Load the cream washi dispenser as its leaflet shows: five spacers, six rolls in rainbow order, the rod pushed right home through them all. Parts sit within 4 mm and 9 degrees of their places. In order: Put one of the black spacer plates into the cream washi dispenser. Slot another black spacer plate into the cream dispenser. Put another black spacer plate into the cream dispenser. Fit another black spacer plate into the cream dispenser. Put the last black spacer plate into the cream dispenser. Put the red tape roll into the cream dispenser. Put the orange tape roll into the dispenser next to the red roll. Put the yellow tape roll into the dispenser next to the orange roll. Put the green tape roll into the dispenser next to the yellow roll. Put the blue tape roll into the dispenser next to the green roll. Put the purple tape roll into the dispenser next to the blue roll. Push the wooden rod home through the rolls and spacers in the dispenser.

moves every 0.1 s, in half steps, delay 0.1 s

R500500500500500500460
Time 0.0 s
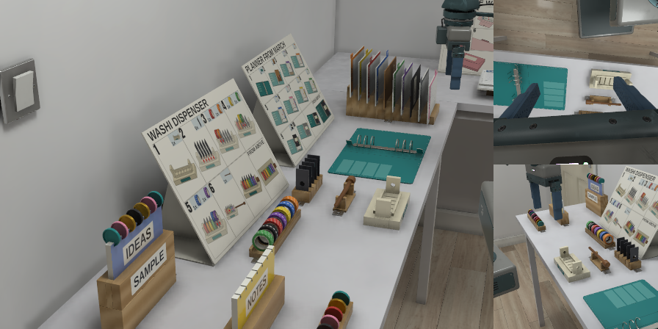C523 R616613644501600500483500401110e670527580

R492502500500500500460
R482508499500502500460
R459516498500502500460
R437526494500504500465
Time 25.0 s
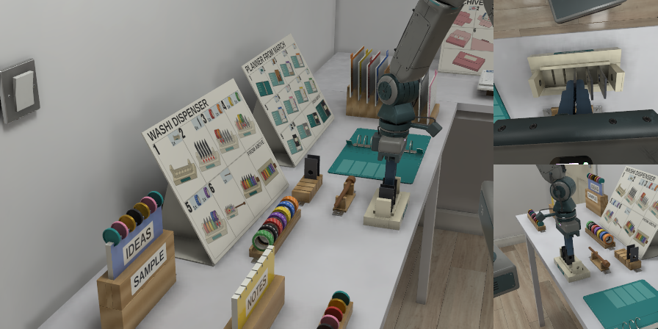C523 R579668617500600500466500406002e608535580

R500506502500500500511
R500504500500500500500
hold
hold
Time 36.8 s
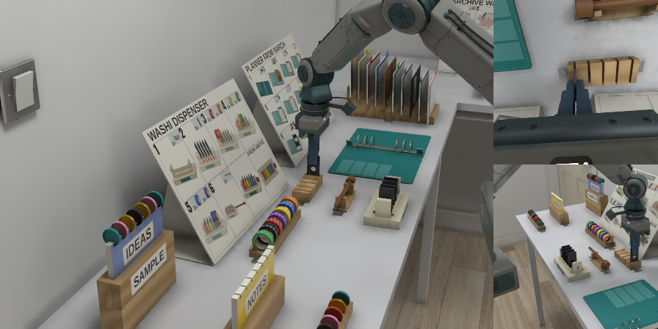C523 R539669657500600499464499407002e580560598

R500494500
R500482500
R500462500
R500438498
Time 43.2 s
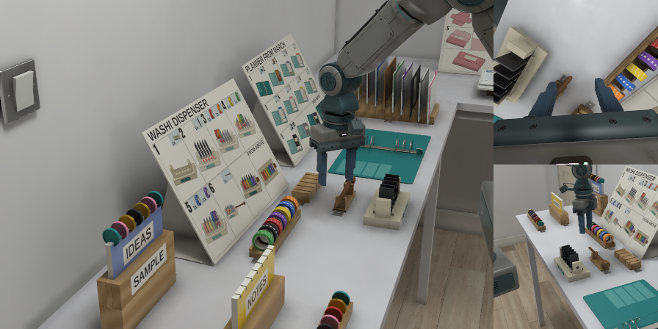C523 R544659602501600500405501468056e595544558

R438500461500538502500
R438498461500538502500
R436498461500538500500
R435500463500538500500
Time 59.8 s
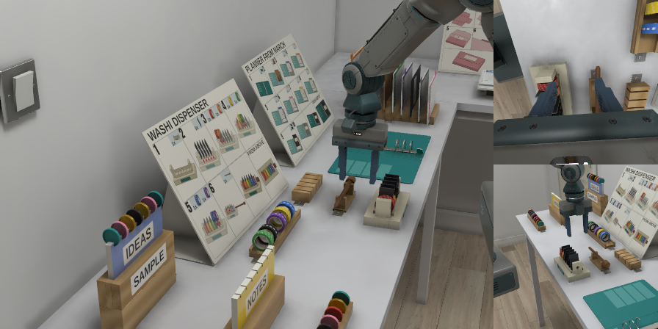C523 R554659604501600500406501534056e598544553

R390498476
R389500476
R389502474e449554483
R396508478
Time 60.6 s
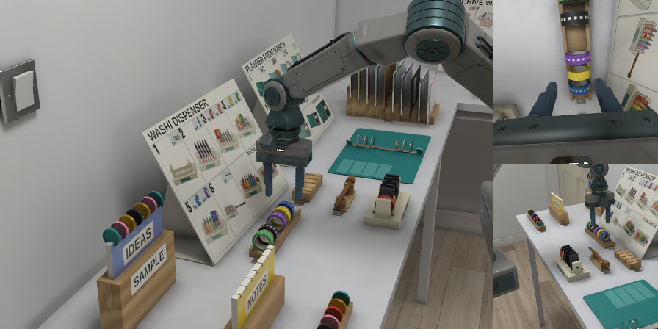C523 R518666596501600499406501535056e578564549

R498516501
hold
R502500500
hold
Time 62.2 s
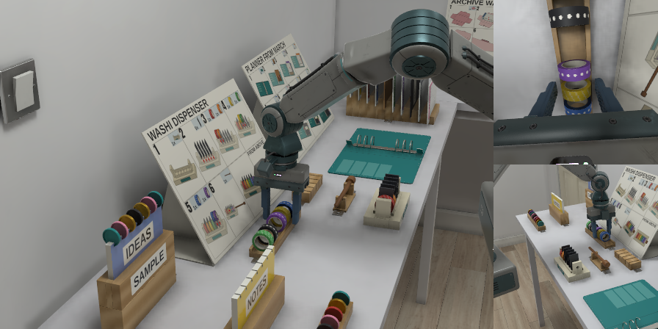C523 R517678596501600499406501535041e574570550

R500500500500500500460
hold
R500498500
R500486500
R500470500
R500444500
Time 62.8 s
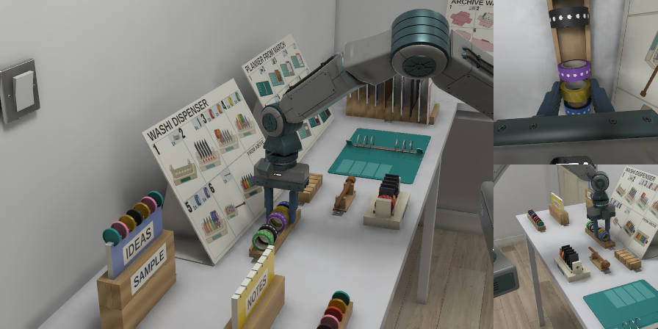C523 R517676596501600499406501535041e575568550

R504422501e527464490
R517406506e539452491
R538410512500498500500e549444496
R568440524e553442503
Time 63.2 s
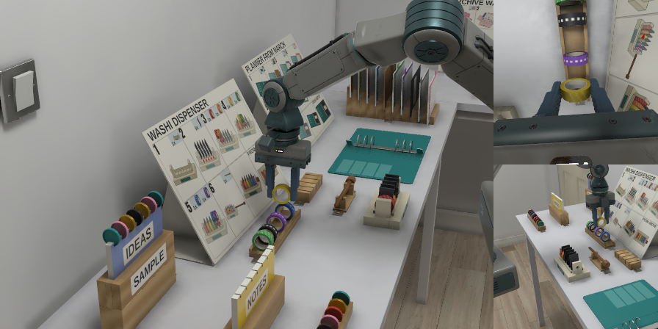C523 R520660597500600500406500535041e583558549

R593472530
R607494535500500498500
R609500536
R609502536
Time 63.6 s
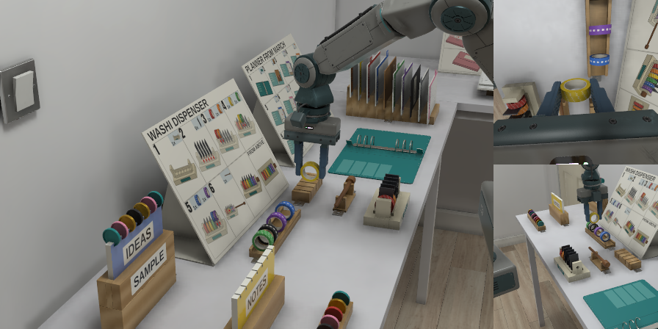C523 R539654603500600500406500534041e594547552

R609500536
R609500536
R607502535
R599502533500498498500e543472525
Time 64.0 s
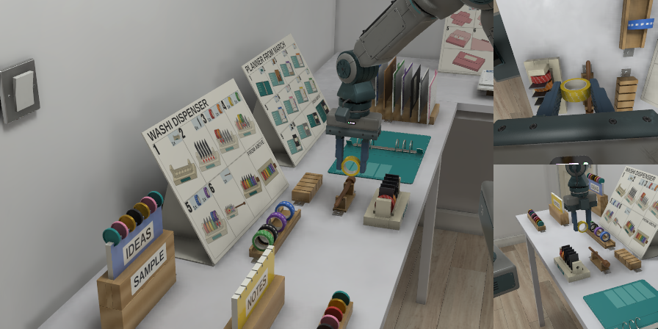C523 R562654611500600500406500534041e605538559

R588500528
R563500520
R540500514
R517500506
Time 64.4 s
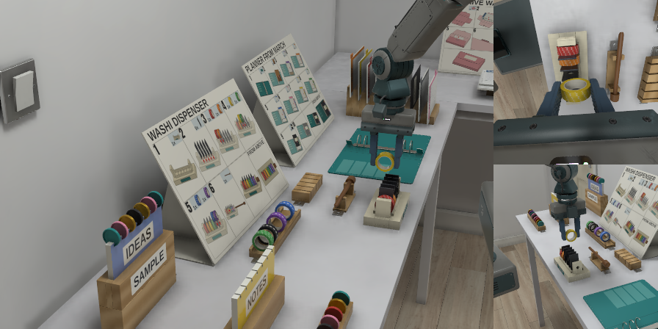C523 R578654616500600500406500533041e612534563

R506500501
hold
hold
R497506495
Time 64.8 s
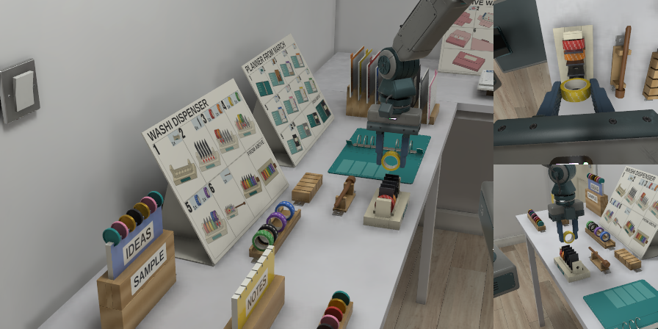C523 R579654617501600500406501533041e612534563

R495514488
R495526488
R496532491
R497530495
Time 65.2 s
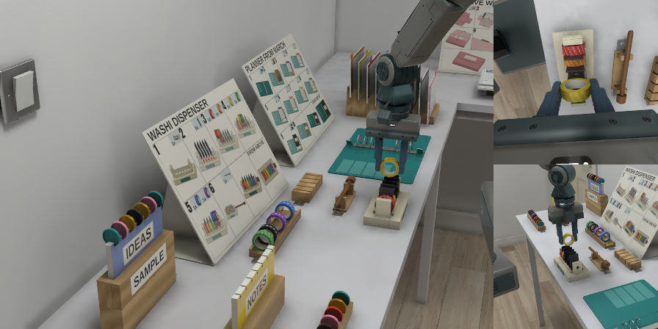C523 R578659615501600500406501533041e608535563

R499526498
R500530498
R502538500
R502548500
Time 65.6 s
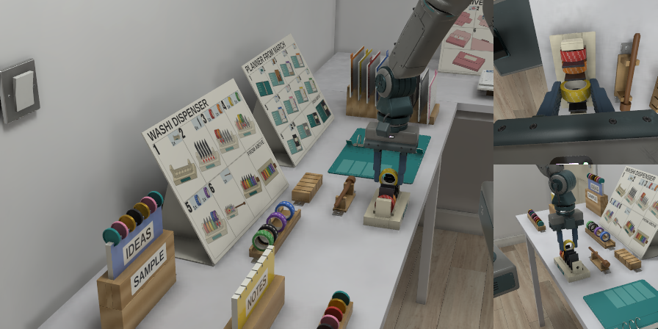C523 R578666614501600500406501533041e603538565

R500550500
R500540500
R500526500
R500514500
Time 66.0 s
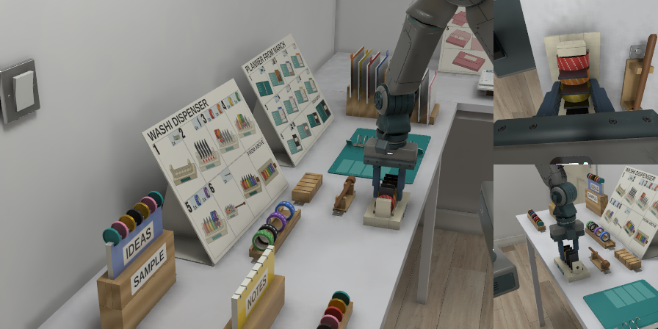C523 R578674614501600500406501533041e596542569

R500508502500500500511
hold
R500500500
hold
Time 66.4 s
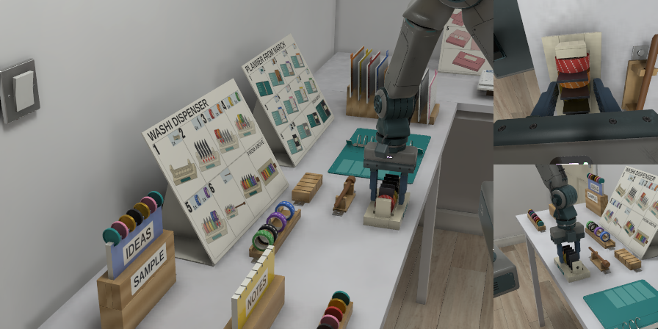C523 R578675614501600500406501533052e595543570

R500498500
R500488500
R500472500
R500448500
R495430497500500500504e550472465
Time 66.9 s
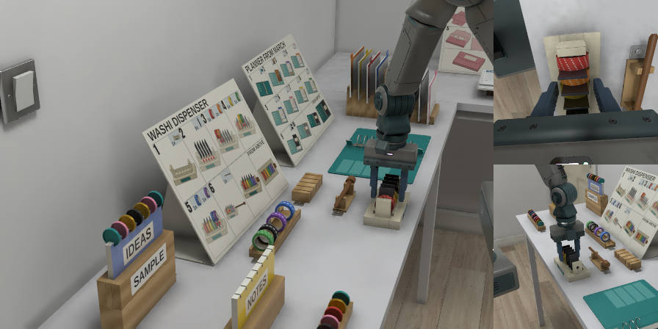C523 R578671614501600500406501533052e600540567

R473434483e542480457
R447452466e522494454
R424474452500502500500e495512453
R411492444
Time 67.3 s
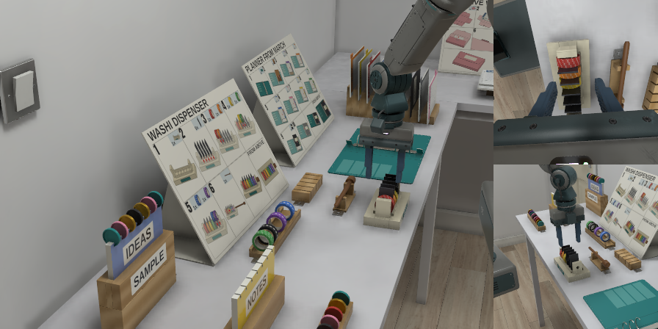C523 R571659610501600500406500533056e605538558

R404500440
R402500440
R404500438
R406500439
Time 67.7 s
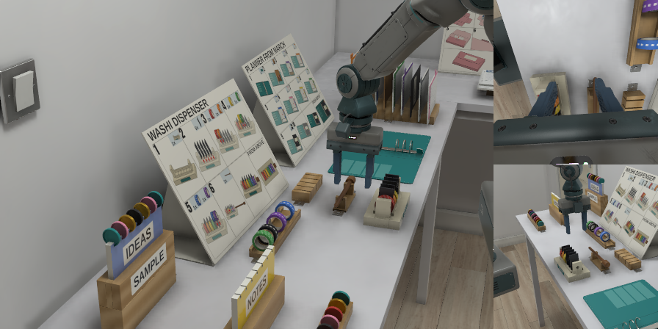C523 R551659597501600500406501534056e598545548

R406500441
R404498440
R404498440
R404500440e462550472
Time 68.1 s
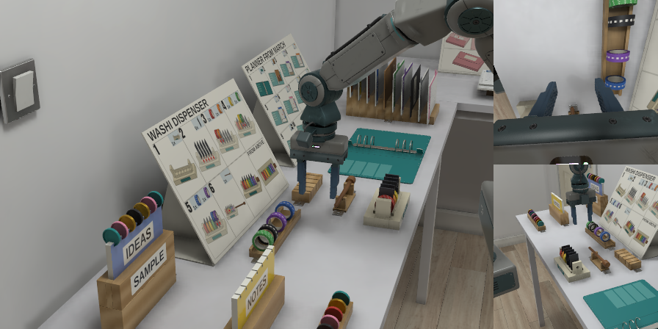C523 R531658584501600500406501534056e591553541

R406504441500502502500e461554476
R411508444e461554482
R429526455
R450544469
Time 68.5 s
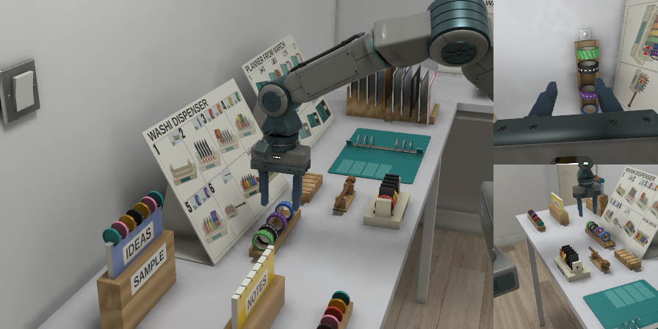C523 R512660572501600500406501535056e583565537

R475544485
R491532496
R498516501
hold
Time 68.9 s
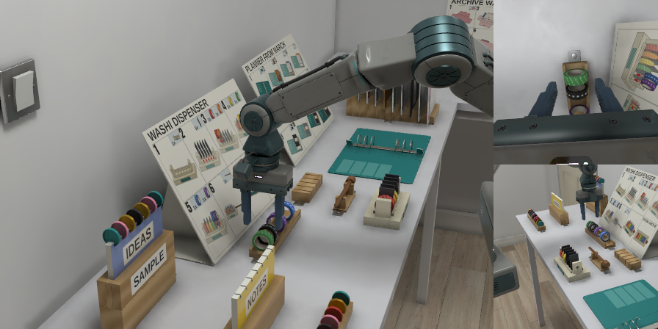C523 R507668569501600500406501535056e579570537

R502502500
hold
hold
R500508500
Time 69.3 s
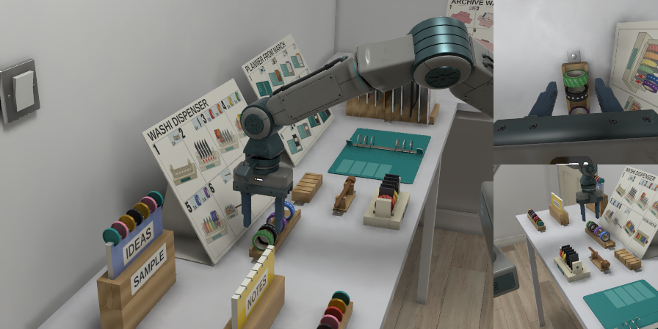C523 R507669569500600500406500535056e579570537

R502520500
R502532500
R500538500
R500534502
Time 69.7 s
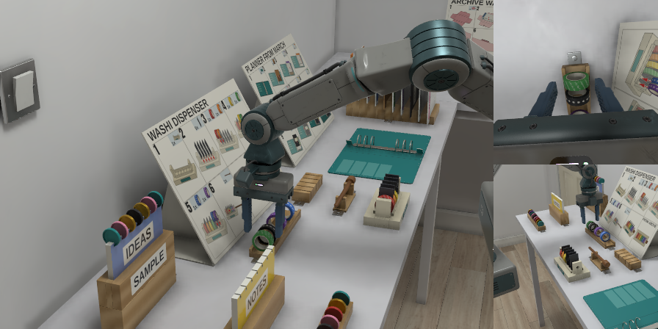C523 R508673569501600500406501535056e577573537

R500526502
R500514500
hold
R500500500
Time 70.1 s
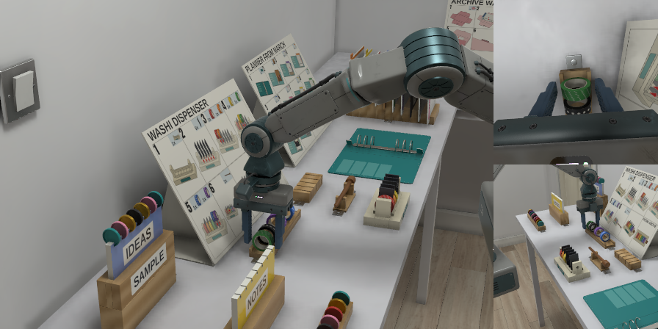C523 R507678569501600500406501535056e576575537

R500500500500500500460
R500500500500500500460
R500498500500500500460
hold
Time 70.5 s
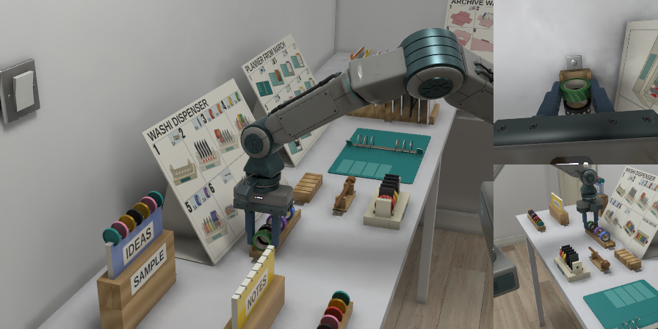C523 R507678569501600500406501535041e576575537

R500494500
R500484500
R502464500
R501440502e517474498
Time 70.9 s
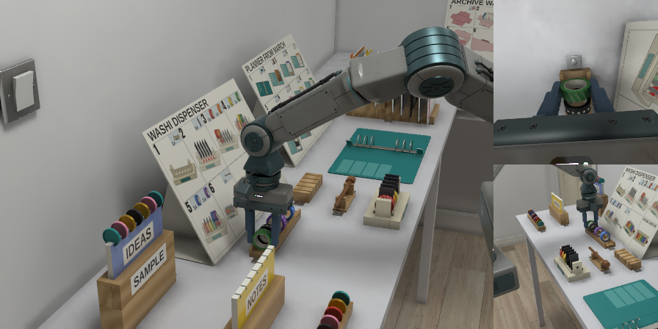C523 R507676569500600500406500535041e577572537

R505420503e525464500
R511408507e532454504
R531418522e537448509
R558446541e540444512
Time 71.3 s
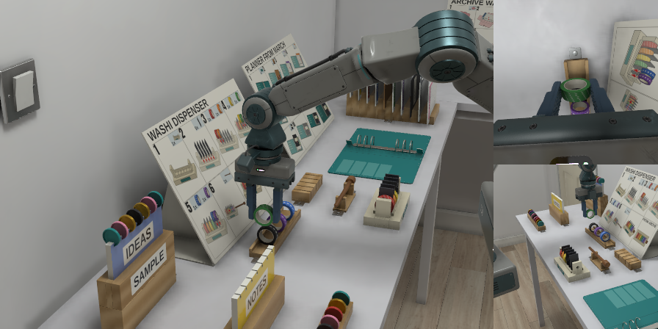C523 R509659570500600500406500535041e584563538

R577474555e541446517
R584490559e538452520
R586498561e533458523
R586502561500498498500e533460525
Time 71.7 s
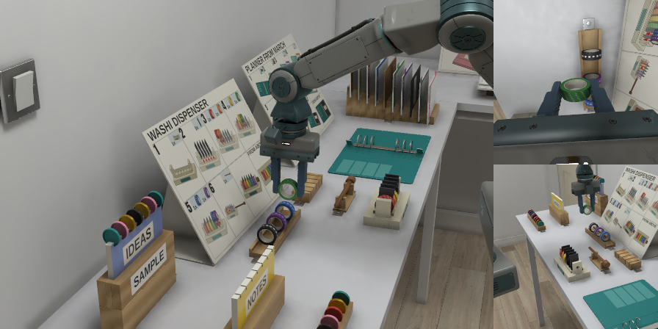C523 R525654581500600500406500535041e592552542

R586502561e532462529
R588500561e531464531
R588500561e531464533
R586500561e528468536
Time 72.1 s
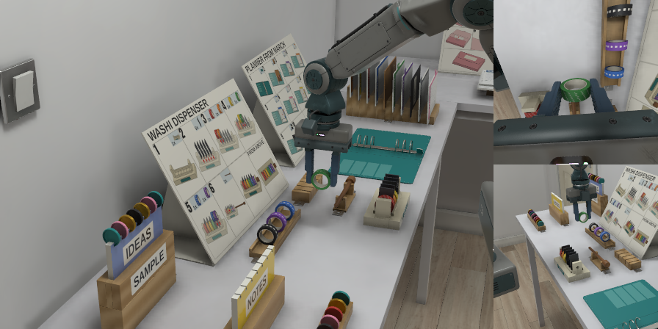C523 R543654595500600500406500534041e599544549

R586502559e527470538
R586502559e527472540
R588500561e527476540
R586500561
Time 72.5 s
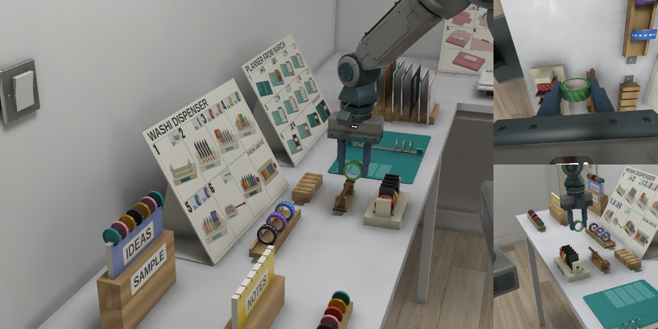C523 R561654607500600500406500534041e605538557

R581500556
R574500552
R558500541
R539500526
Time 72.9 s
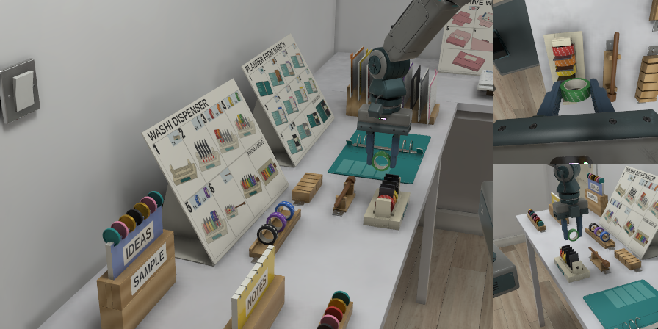C523 R577654619500600500406500534041e610534565

R519500513
R507500506
hold
R500500500
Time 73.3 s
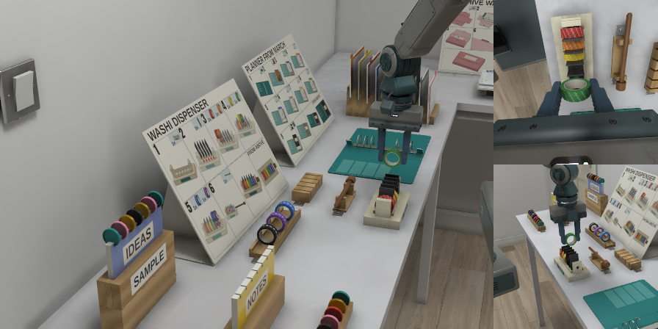C523 R581654622500600500406500534041e611534566

hold
R499504498
R496510491498500500500
R495520488
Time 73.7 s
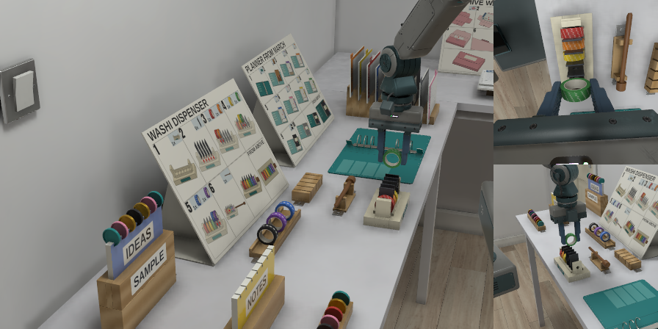C523 R581655621501600500406501534041e610534566

R495528488
R498530493
R499526496
R500528500
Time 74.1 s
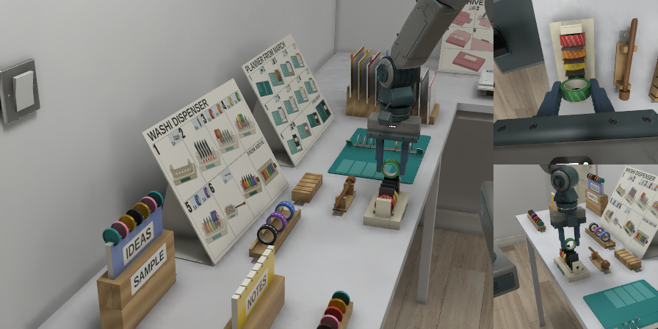C523 R580661619501600499406501534041e606536567

R500534500
R500544500
R500550500
R502546500
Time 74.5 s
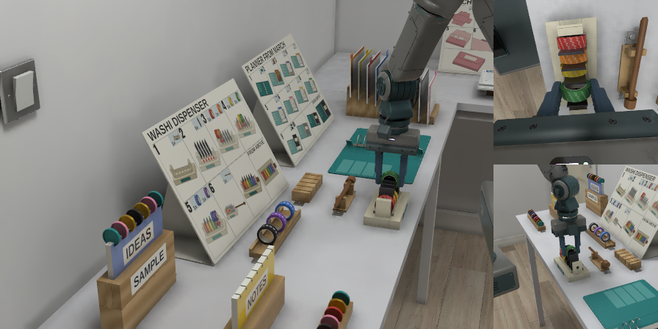C523 R580670619501600499406501534041e599540571

R502534500
R500520500
R498510500
R500506502502500500511
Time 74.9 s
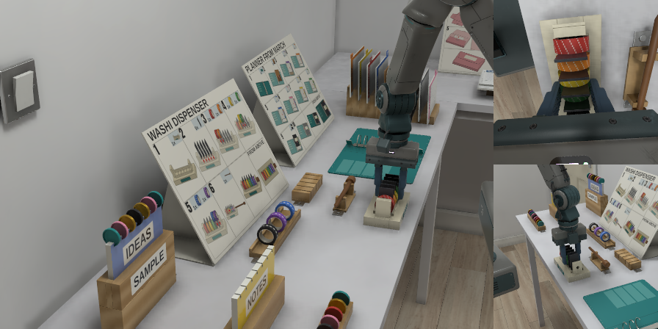C523 R580675619501600499406501534041e595543574

R500502500
hold
hold
R500494500
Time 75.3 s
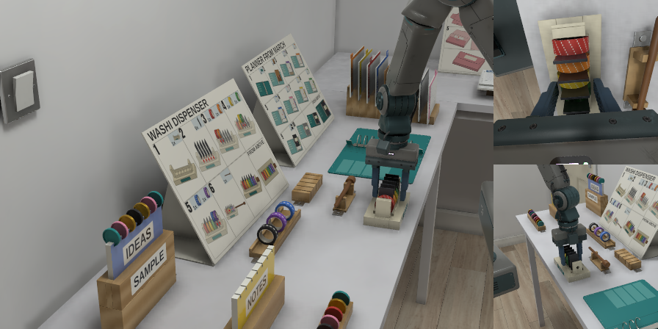C523 R580675619500600500406500534052e595543574

R500484500
R500466500e520486478
R500446500e537478470
R490434498498500500504e544476466
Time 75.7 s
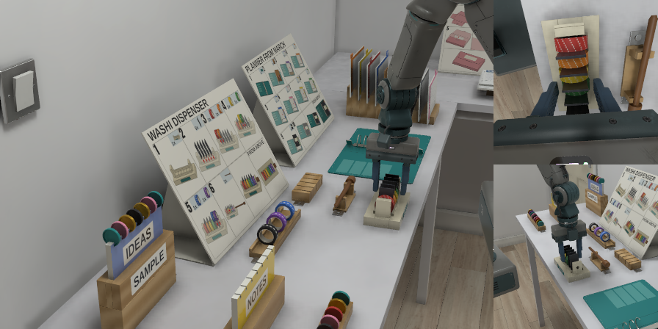C523 R580668619500600500406500534052e600539570

R473436493
R446454486500500500500
R419478479
R404496473
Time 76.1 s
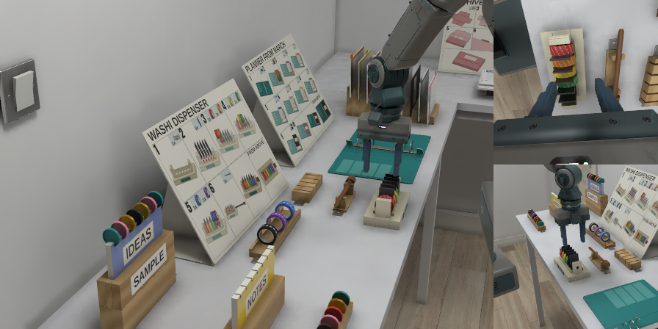C523 R570658616500600500406500534056e603539563

R400500472
R402500473
R401500475
R399500474
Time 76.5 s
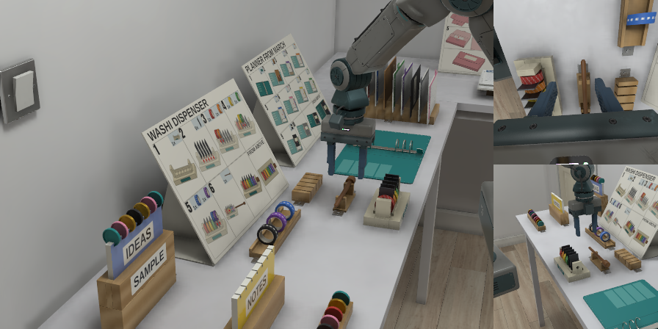C523 R549659611501600499406501534056e593546557

R399500474
R402502473e453546482
R405508476500502502500e453550484
R421522480
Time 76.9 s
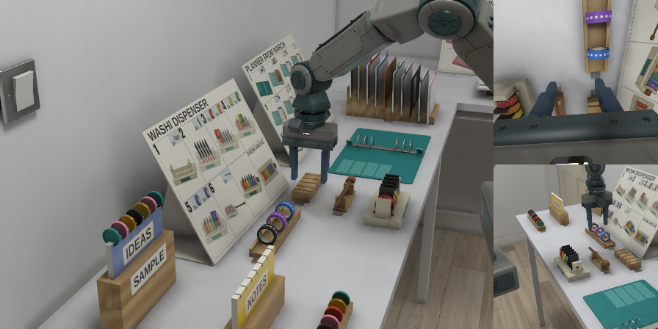C523 R528659605501600499406501534056e583556554

R448540487
R471546493
R488538497
R496520499
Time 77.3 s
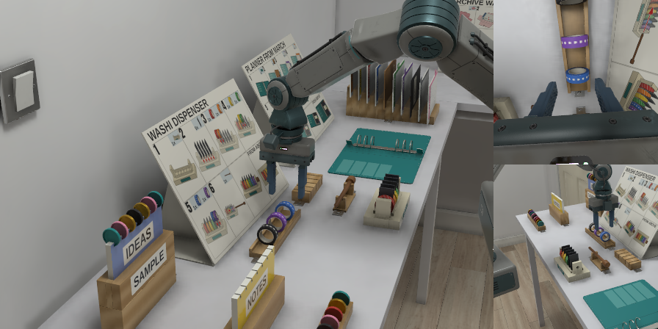C523 R520668603501600499406501535056e577563554

R501508502
hold
R500500500
hold
hold
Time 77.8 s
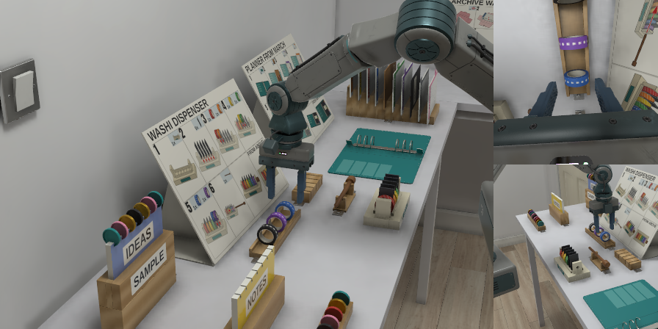C523 R520669603500600499406501535056e577564554

R500508500
R498518500
R498532500502500499500
R498538500
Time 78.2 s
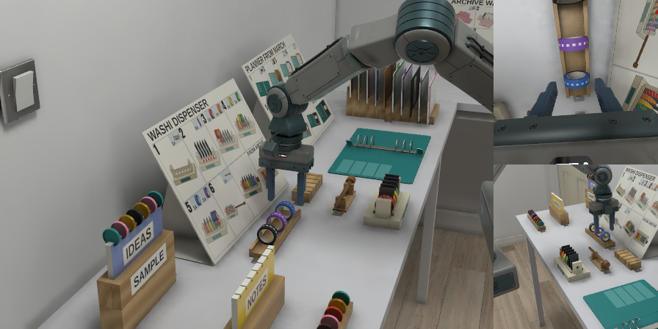C523 R520671603500600499406501535056e575566554

R500534500500500500500
R500524500
R502512500
hold
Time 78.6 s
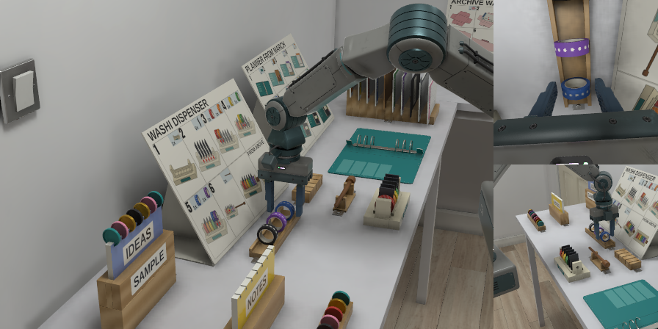C523 R520678602501600500406501535056e573568554

hold
R500500500500500500460
R500500500500500500460
R500500500500500500460
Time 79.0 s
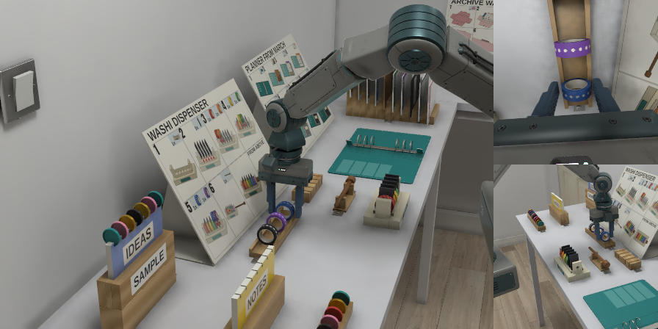C523 R520678602501600500406501535041e573568554

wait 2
R500490500
R500476500
R500452500
R502432500
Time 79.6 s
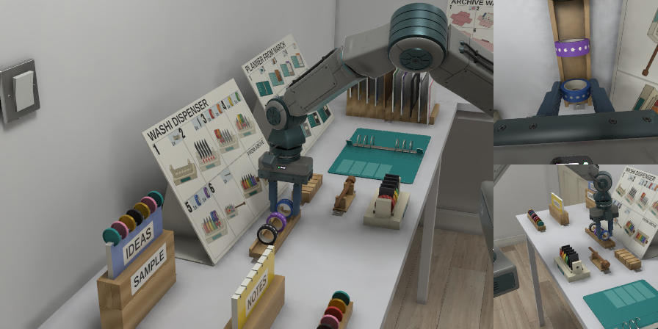C523 R520675603501600500406501535041e575566554

R508414502
R521410507e541454494
R549430519e544452499
R576458527e548450506
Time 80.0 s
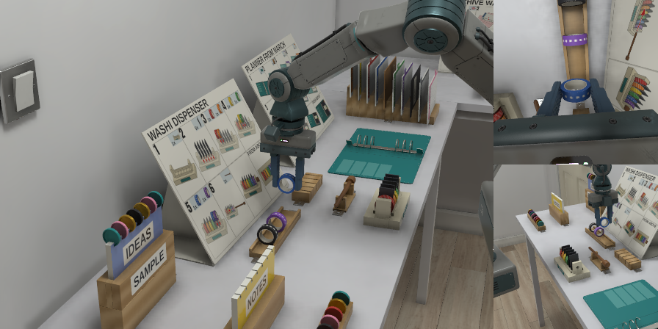C523 R523657604500600500406500535041e583556553

R592482536e546452514
R598496537e543458517
R598502535500498498500e541460519
R598502535e540464522
